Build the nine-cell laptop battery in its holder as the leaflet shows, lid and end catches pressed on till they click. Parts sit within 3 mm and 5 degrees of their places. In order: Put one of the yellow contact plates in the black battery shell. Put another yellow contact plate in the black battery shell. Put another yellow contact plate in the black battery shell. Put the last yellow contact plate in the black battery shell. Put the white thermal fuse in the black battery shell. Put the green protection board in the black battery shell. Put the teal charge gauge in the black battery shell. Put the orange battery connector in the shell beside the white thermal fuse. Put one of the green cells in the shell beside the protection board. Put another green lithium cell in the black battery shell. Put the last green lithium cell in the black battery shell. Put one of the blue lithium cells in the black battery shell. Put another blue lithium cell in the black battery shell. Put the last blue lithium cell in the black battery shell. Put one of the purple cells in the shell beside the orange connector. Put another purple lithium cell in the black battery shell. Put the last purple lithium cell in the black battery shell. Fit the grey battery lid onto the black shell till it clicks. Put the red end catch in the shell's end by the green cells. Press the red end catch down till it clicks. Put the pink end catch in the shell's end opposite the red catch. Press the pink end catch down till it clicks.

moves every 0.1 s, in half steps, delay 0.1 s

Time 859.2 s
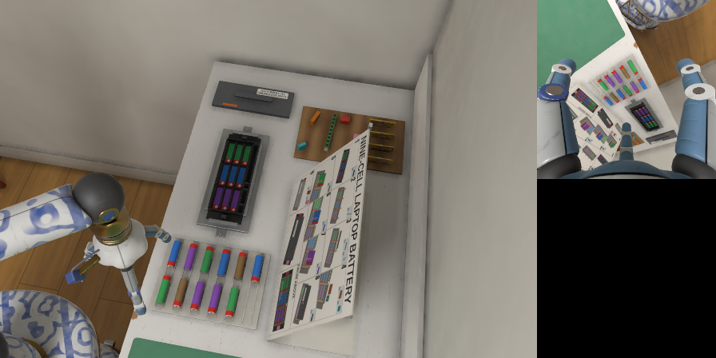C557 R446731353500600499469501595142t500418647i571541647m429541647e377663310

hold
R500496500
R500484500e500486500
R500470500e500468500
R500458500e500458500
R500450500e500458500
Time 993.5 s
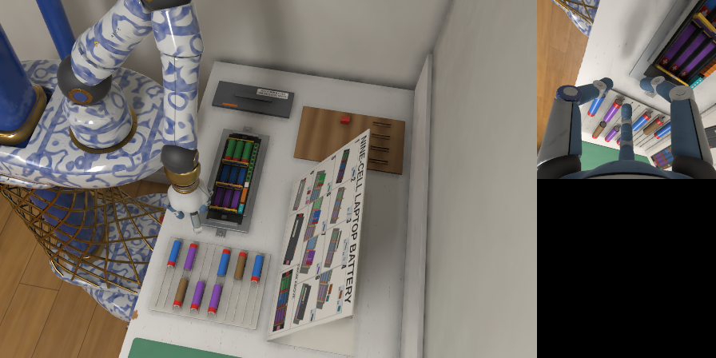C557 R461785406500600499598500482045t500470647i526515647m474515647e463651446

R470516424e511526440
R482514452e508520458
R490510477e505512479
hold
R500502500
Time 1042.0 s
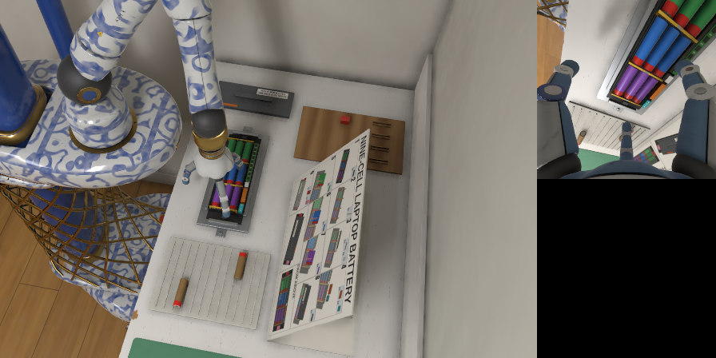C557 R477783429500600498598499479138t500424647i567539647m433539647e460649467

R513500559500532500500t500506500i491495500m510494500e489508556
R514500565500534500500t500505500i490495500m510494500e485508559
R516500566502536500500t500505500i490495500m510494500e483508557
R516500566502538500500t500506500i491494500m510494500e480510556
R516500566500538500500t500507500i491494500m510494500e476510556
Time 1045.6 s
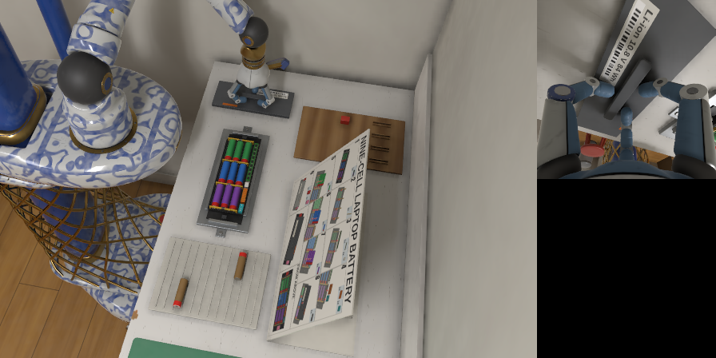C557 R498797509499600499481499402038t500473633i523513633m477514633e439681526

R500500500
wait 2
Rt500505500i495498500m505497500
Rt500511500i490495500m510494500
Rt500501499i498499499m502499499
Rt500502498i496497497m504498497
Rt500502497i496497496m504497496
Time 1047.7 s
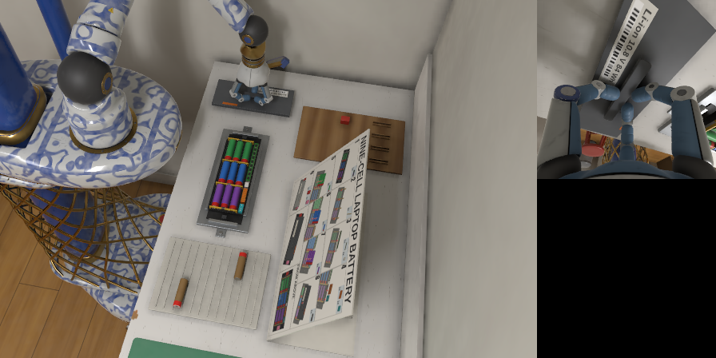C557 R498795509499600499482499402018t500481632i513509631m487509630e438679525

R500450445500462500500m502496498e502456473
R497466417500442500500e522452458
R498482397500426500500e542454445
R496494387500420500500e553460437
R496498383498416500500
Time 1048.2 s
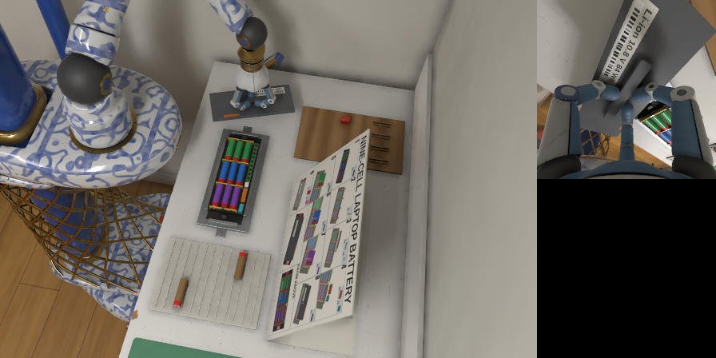C557 R497784492500600499523499403018t500481632i513509631m487509630e442667516

R496500383498416500500
R498502383498416500500
R498506383498416500500
R497510389498420500500e553488415
R496514408500434500500m501496499e546498430
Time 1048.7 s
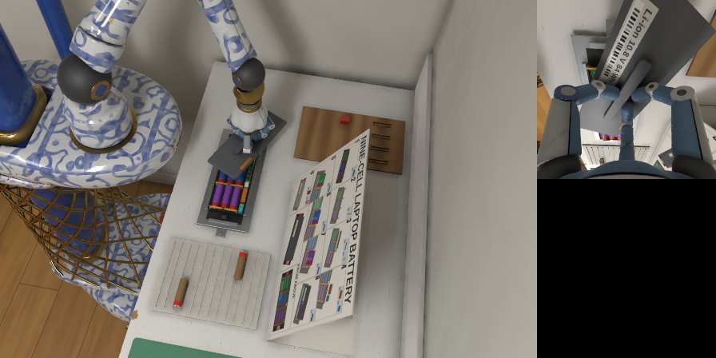C557 R496785460500600499585500447018t500481632i513509631m487509630e458658493

R496516438500454500500e532504448
R499512466498474500500e520504471
R500506486498490500500
hold
hold
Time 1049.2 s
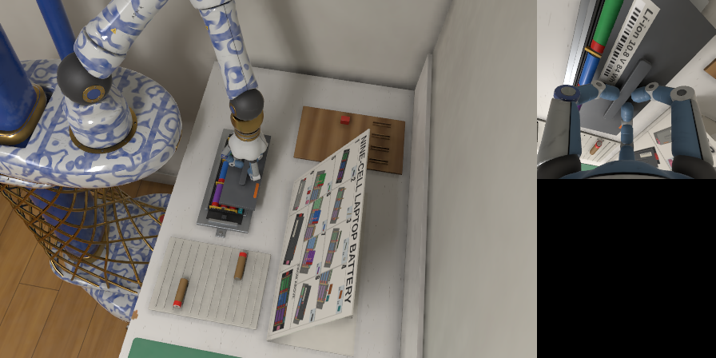C557 R495788445500600499598500482018t500481632i513509631m487509631e466658481

R500500500
hold
hold
Ri499495498m501495498
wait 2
R492500499500500498500t500504498i497497498m503497498
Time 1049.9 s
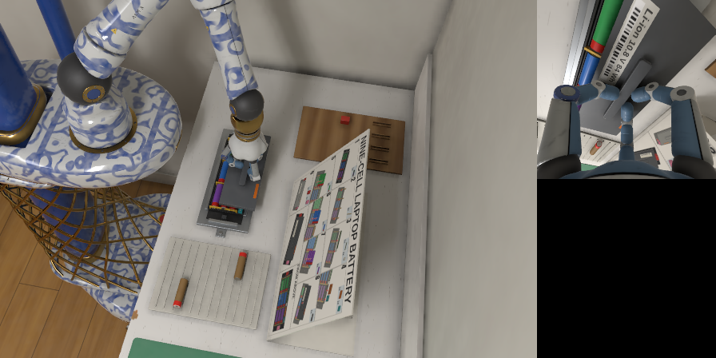C557 R496788445500600499598500482018t500481632i513509631m487509631e466658481

R481500497497500496500
R473500496497500494500
R469500497497500494500
R475504496497500494500
R483506497
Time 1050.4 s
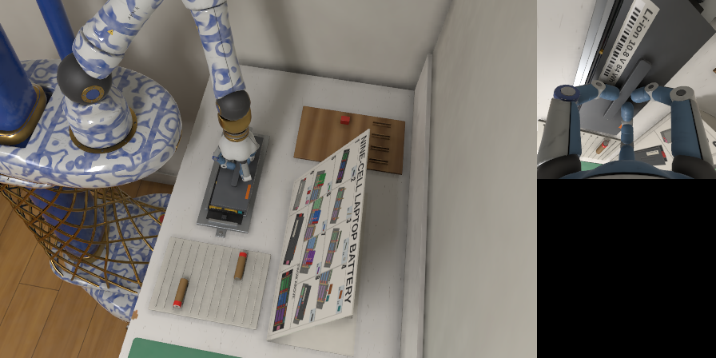C557 R490789444504600496598496482017t500481632i512509631m488509631e463655477

R491506497
R498504498
R500502500
hold
hold
R500500500
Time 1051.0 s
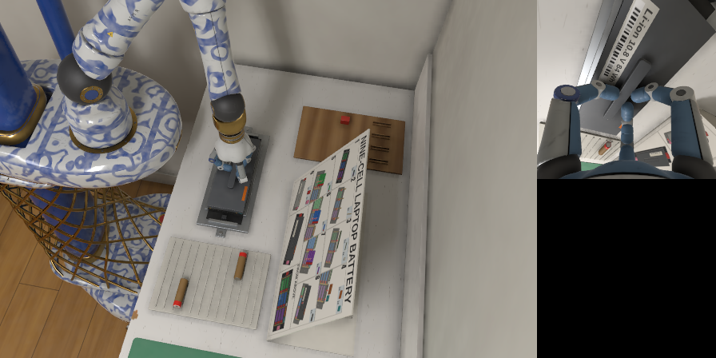C557 R488790444505600496598495482017t500481632i512509631m488509631e464654475

R500504500
R500506500
R500506500
R500506500
hold
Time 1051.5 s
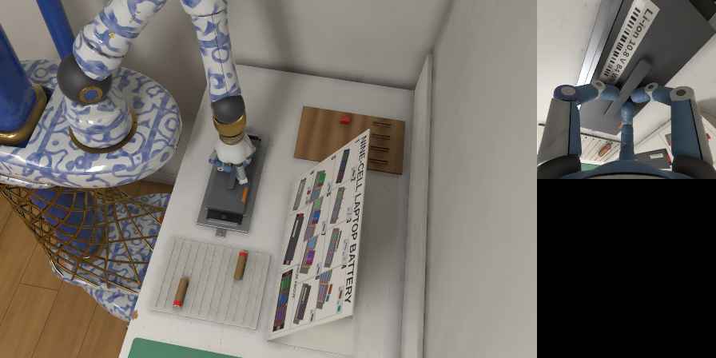C557 R488791444504600496598495482017t500481632i512509631m488509631e465655474

R500500500
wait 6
R500502500
R500508500
R500512498
R500514498
R502516500
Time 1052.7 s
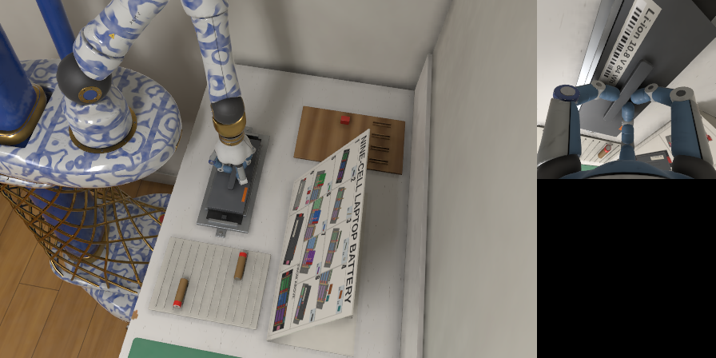C557 R488792444505600496598495482016t500481630i511509630m489509630e465655473

R502520500
R502522500
R504524499
R504500499
hold
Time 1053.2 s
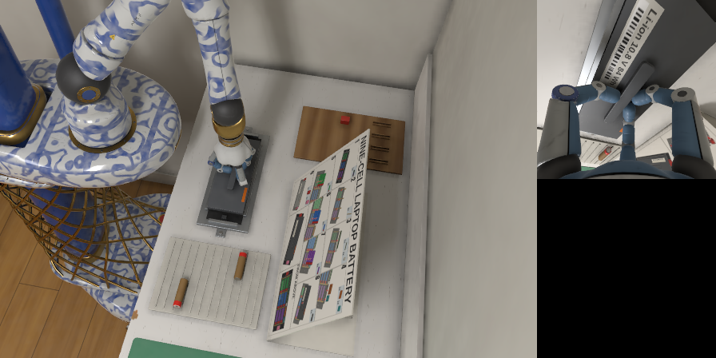C557 R488793444504600497598495482016t500482628i511511629m489511629e467656472

hold
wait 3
Rt500502500i500498499m500498499
R502502500t500501500i500499500m500499500
R502498500t500499500i501500500m499500500
R502494500t500498500i502501500m498501500
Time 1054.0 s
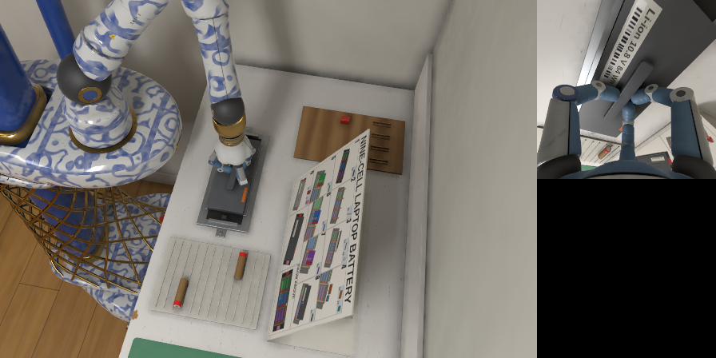C557 R488793444504600496598495482016t500481630i511510630m489510630e466655473

R502486500t500498500i502501500m498501500
R500476500t500498500i503502500m497502500
R500472500t500494501i508504501m492504501
R500474500t500495502i509503502m491503502
R500482500
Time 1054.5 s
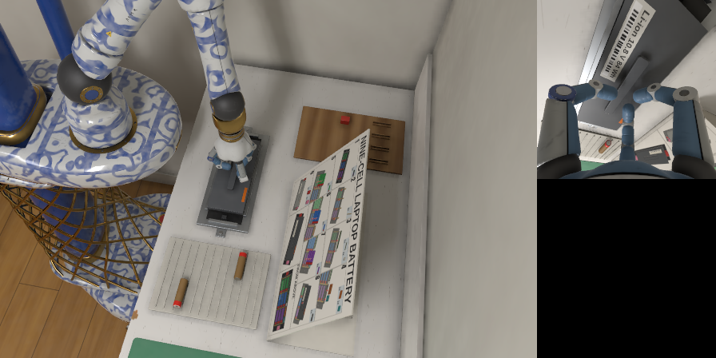C557 R488788444505600496598495482025t500477630i515512630m485512630e462653475

R498490500i505500501m496500501
Ri503500501m498500501
Rt500500501m498500501
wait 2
Rt500498502i502501502m498501502
Rt500486510i512507510m488507510
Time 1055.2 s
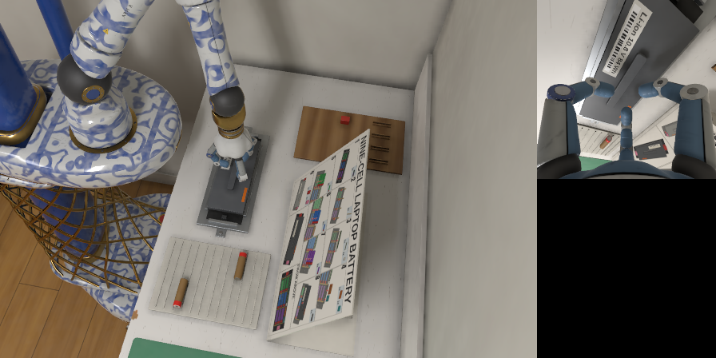C557 R488785444505600496598495482038t500473633i523513632m477513633e460651476

Rt500467516i529517516m471517516
Rt500456512i539522512m461522512
Rt500462503i534519504m466520503
Rt500477498i521512498m479512498
hold
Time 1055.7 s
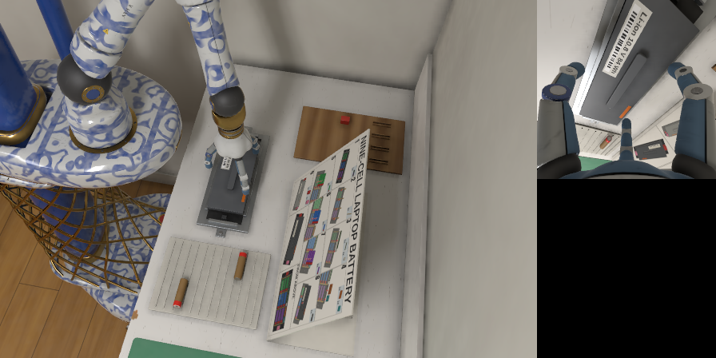C557 R488785444505600496598495482135t500424648i565538648m435538648e460651476

hold
Rt500499499
R504498501500502500500t500506500i495498500m505497500
R511494506500506500500t500512500i490495500m510494500
R527492516500516500500t500511500i490494500m509495500
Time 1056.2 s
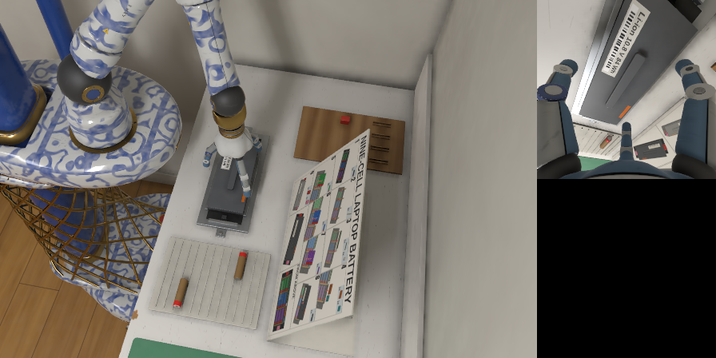C557 R489785444504600496598495481140t500422647i567539647m432539647e460651476

R547492531500528500500t500509499i491494499m509495499
R568494544502540498500t500506499i491494499m509495499
R579498550502546498500t500505500i491494500m509495500e511548573
R583500552502550500500t500505500i489494500m510494500
R583500554502550500500t500507500i489494500m510494500
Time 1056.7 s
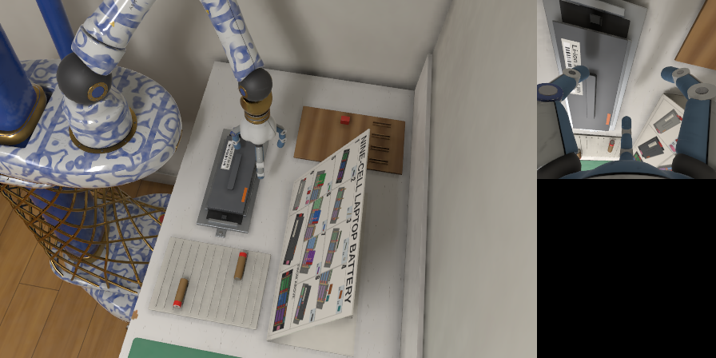C557 R505784454504600495587494450108t500436647i552530647m447531647e461659491

R583500554502550498500t500508500i490494500m510494500
R585500553502550498500t500508500i490494500m510494500
R585500553504550499500t500508500i489494500m510494500
R585500551504552499500t500508500i489494500m510494500
R583500550504550497500t500508500i490495500m511494500e527562516
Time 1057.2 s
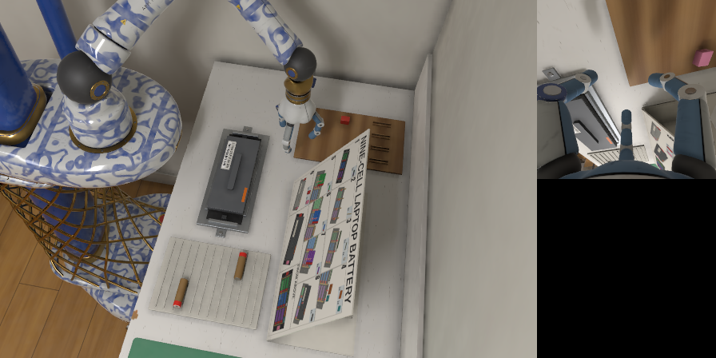C557 R528784469501600495554495416075t500448647i536521647m463521647e466675503

R585498551502550498500t500511500i496497500m505497500
R587500553504550499500t500512500i497498500m505497500
R587502551504552499500t500512500
R585506549504550497500t500502499i495497499m505497499
R582512548504548497500t500504498i491495497m509495497
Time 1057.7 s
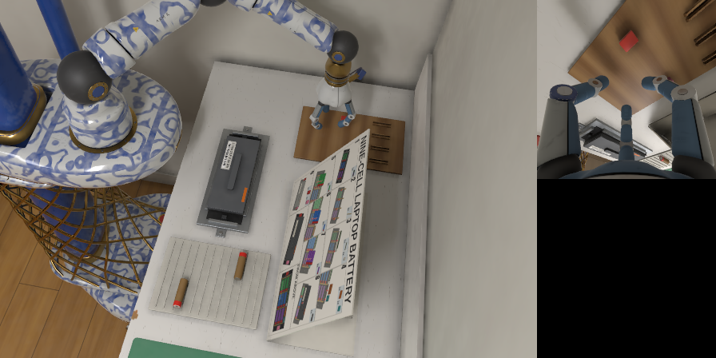C557 R551784484498600496510496401052t500465647i528516647m472516647e475693503

R569516538504540499500t500501500i499500500m501500500
R548518525504528499500t500505500i498499500m502499500
R528514514504516497500t500499501i505503501m495503501
R513508504t500501501i504502501
R504502499502502498500
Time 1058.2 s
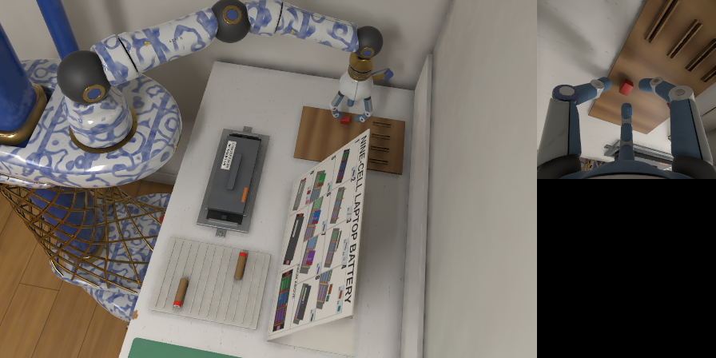C557 R564789492498600498483497402046t500466646i526515646m474515646e486709492

hold
hold
hold
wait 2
R496500503
R493502505
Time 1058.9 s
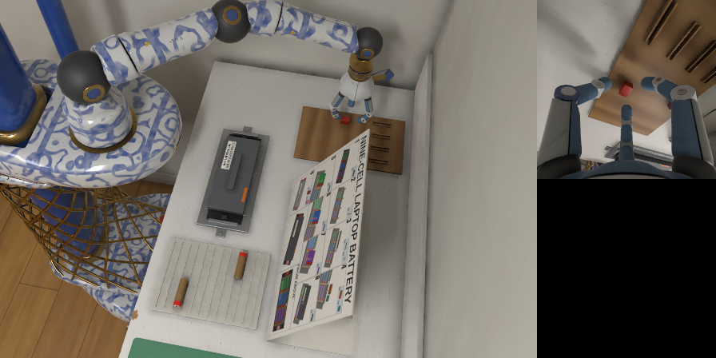C557 R564789492498600498482498402049t500467647i528516647m472516646e486709492

R491504507500498500500
R493506507
R495512505
R496518503
R500518500
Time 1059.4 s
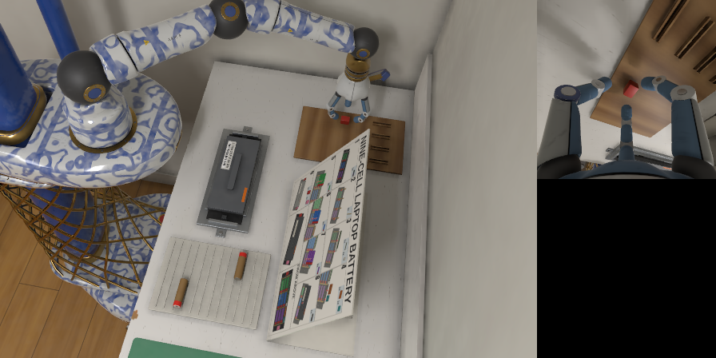C557 R563791493498600498483498401049t500467647i528516647m472516646e484708495

R500514500
R500508500
R500504500
hold
hold
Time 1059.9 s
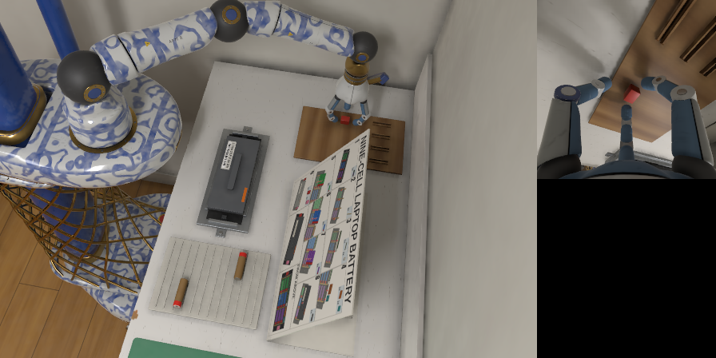C557 R563794493498600498483498401049t500467647i528516647m472516646e485710494

hold
Rt500506500i496498500m504498500
hold
Rt500506500i495498500
Rt500506500i496497500m504498501
Rt500506500i496497500m503498501
Rt500506500i496497500m504497500
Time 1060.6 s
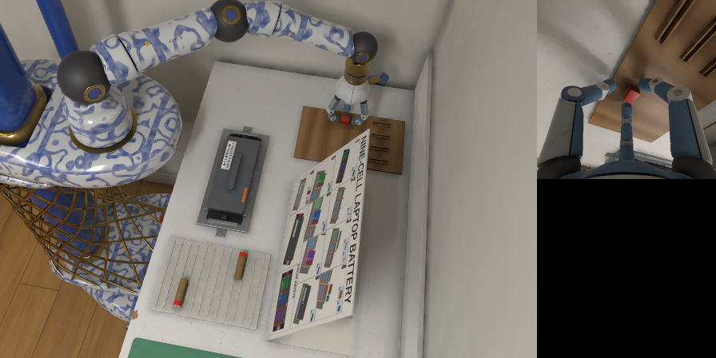C557 R563794493498600498483498401038t500475647i523514647m476514647e485710494

Rt500506500i495498500m505497500
Rt500506500i495498500m505497500
Rt500506500i495498500m505497500
Rt500506500i499500500m501499500
Rt500506499i500500499m501500499
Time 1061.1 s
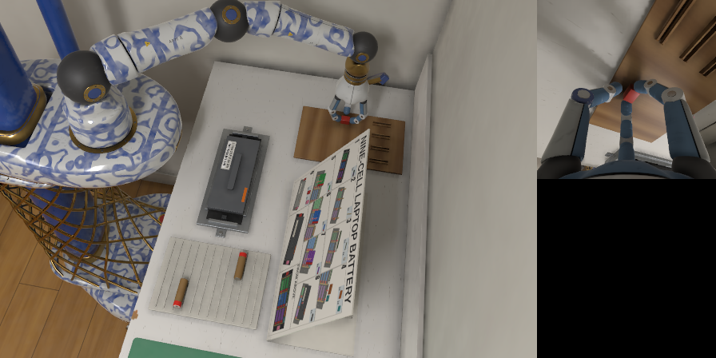C557 R563794493498600498483498401023t500485647i518510647m481511648e485710494

Rt500506500
Rt500505500m501500499
Rt500505500
Rt500502499i496498499m504498499
Rt500504497i492496497m509495497
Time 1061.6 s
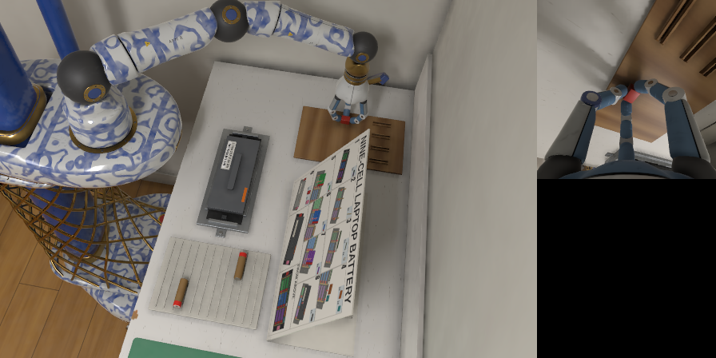C557 R563794493498600498483498401018t500493647i519511647m481511647e485710494

Rt500504496i491495496m510494496
Rm509496496
hold
Rt500504498i492497497
hold
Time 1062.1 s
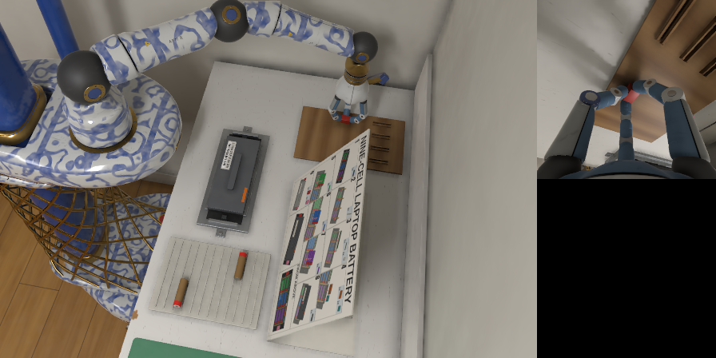C557 R563794493498600498483498401015t500494645i518509646m482509646e485710494

hold
R500492500
R498482500
R490466498
R479456493e478460528
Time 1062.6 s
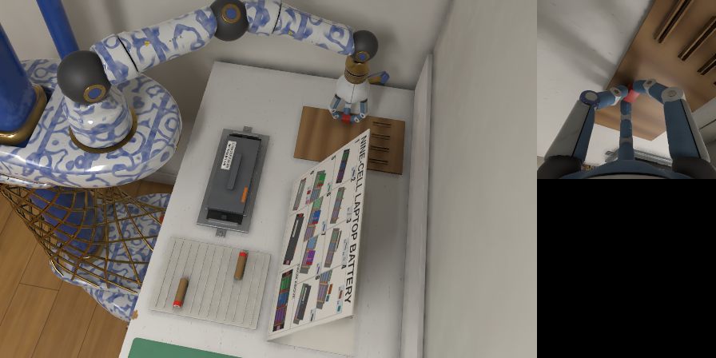C557 R563792493499600498483498401015t500494645i518509646m482509646e485709495

R449460488e457444551
R416474483e439428564
R391488477500500500500e429422562
R378498472e427428552
R376502471e430438541
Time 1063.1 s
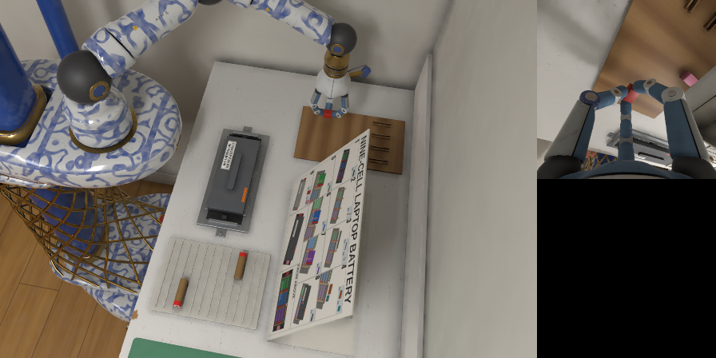C557 R546784489500600499483499401015t500494645i518509646m482509646e472692508

R376502471e434442531
R374502471e437444522
R374504471t500503499i491497496m508496496e439448514
R380510472e448456506
R388516473e458464503
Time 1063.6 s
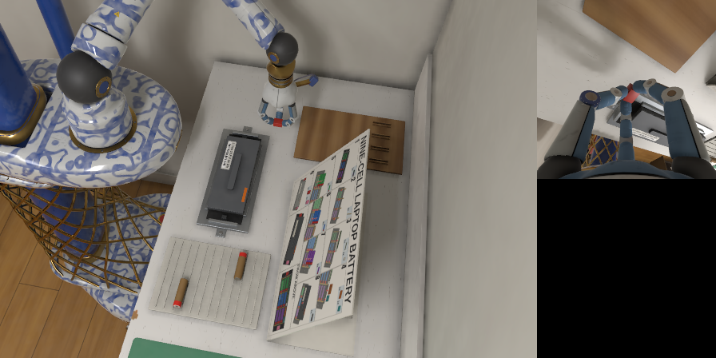C557 R512784482500600499483499401015t500494645i518509646m482509646e453675515

R416516481e474478500
R448516488e488492502
R475512494
R491506497
R500502498500500502500
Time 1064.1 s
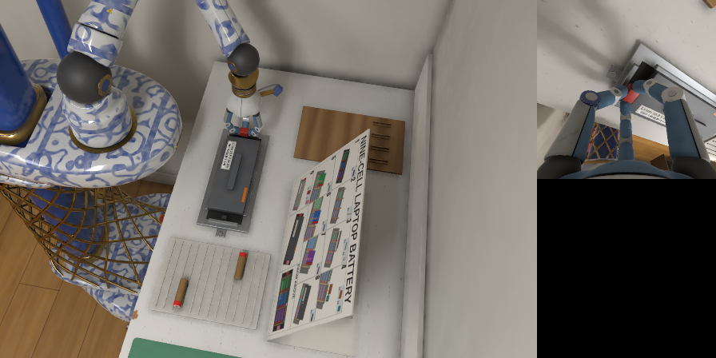C557 R493788477499600499483498401015t500493646i518509646m482509646e447669515

hold
R500500500
hold
hold
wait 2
R502502498
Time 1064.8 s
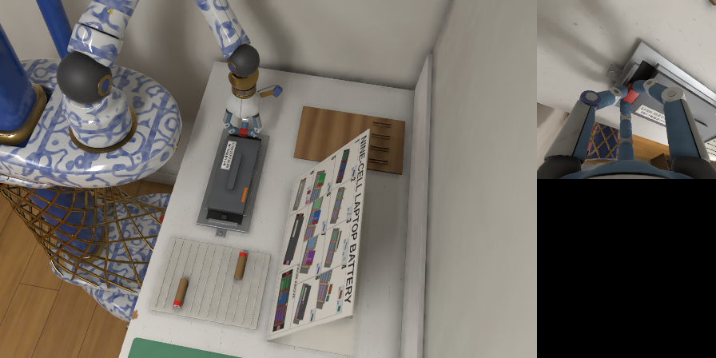C557 R492788477499600499483498401015t500493646i518509646m482509646e447670515

R501506496496498501500
R501508496496498499500
R502508498498498498500
R502510498498498500500
R502510498i492496497
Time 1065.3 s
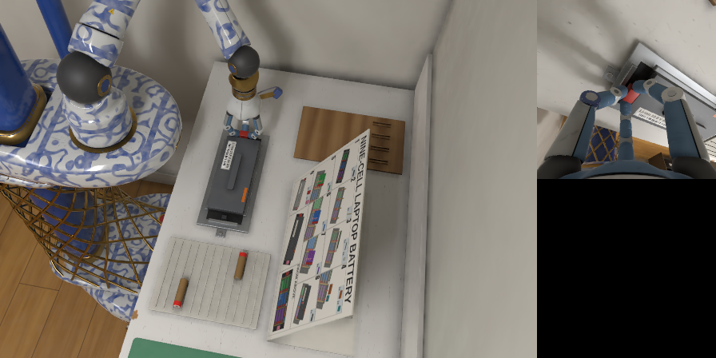C557 R493790476499600496484496401015t500493646i518509646m482509646e448671516

R500508500
hold
hold
Rt500503498i493497497m507498497
Rt500501499i497499499m503499499
Rt500499500i501500500m499500500
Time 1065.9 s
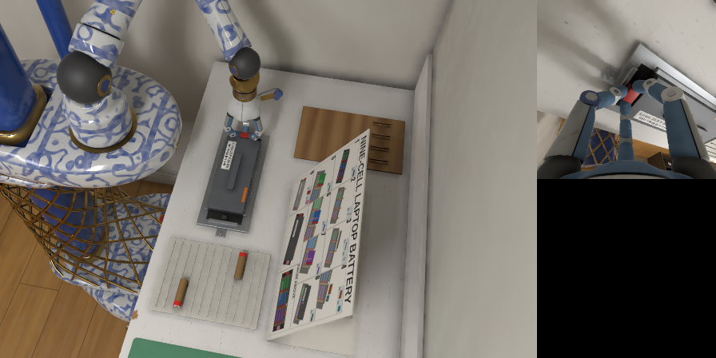C557 R493792476499600496485496401015t500493646i518508646m482508646e449672516

Rt500499500i501501500m499501500
Rt500498500i501501500m498501500
Rt500498500i502501500m498502500
Rt500495500i504503500m496504500
Rt500490501i504504500m495505501
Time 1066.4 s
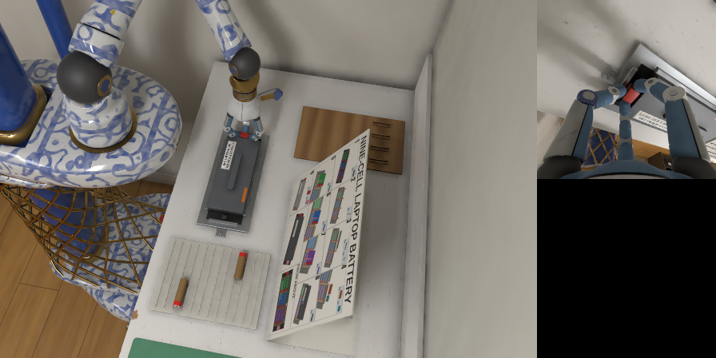C557 R493792476499600496485496401020t500490646i520509646m480508646e449672516

Rt500490500i504505500m495506501
Rm495507501
Rt500497500i503505501m495507502
R499496496m495508502
R499492496i502505501
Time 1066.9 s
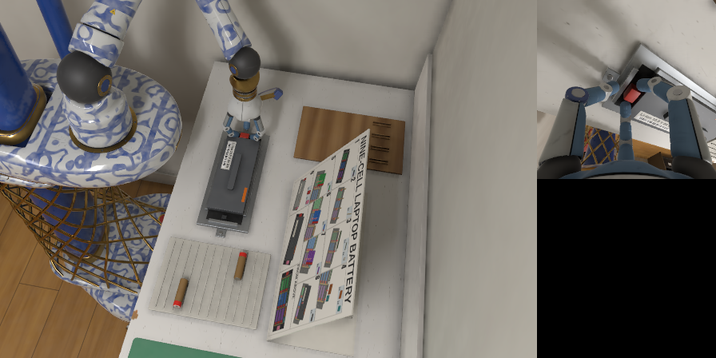C557 R493791477499600496485496401032t500479646i523512646m478511645e449672517

R499484496m496508502
R500478498i501504501
R498482498
R500488500i499498500
Ri497496500m502497500
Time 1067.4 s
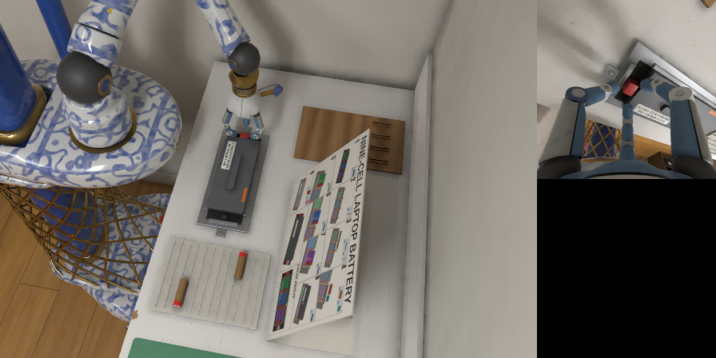C557 R493787476499600496485496401040t500479646i525517647m474518648e447670516

R500498500i495495500m505494499
Ri495496500m506494499
Ri496497500m506495499
Rt500502500m502498500
R500500498t500505500i495497500m505497500
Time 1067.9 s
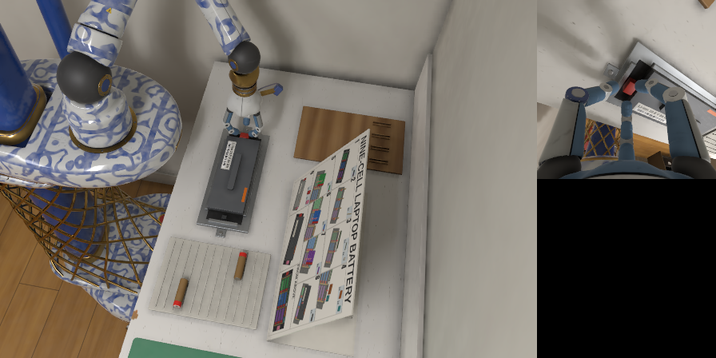C557 R493787476499600496485496401029t500479647i519511647m480512647e446669516

R499500494502502500500i495497500
R499500492t500505500i495497500m505497500
R498500490504502499500t500505500i495497500m505497500
R498498490t500505500i495497500m505497500
R499498492502502498500t500505500i494497499m505497499
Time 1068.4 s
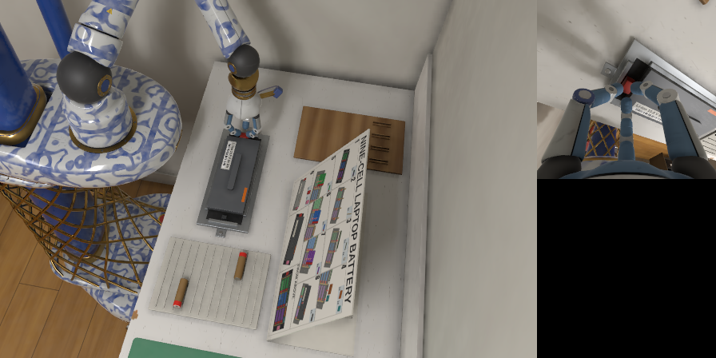C557 R493787475499600498483498401014t500487647i513507647m486508647e448668514

Rt500505500i494497499m505497499
Rt500505500i495497500m505497500
Rt500505500i496497500
Rt500504500i496498500m504498500
Rm505497499
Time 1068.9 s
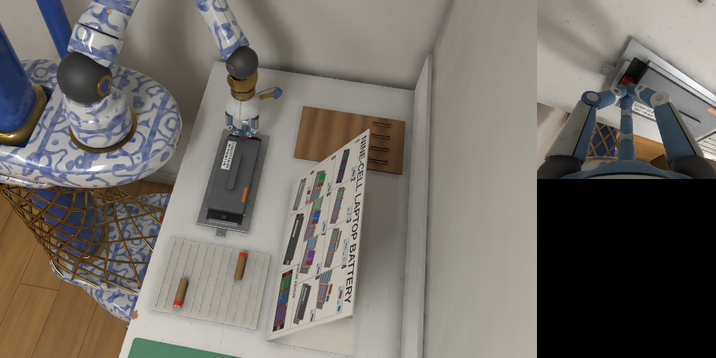C557 R493787474500600498483498402001t500493647i507504648m492505647e448668513

Rt500505497i493496496m506497497
Rt500506497i493495496m506496497
R500504500i493495496
R500510500
R500512500e505514505
R500510500
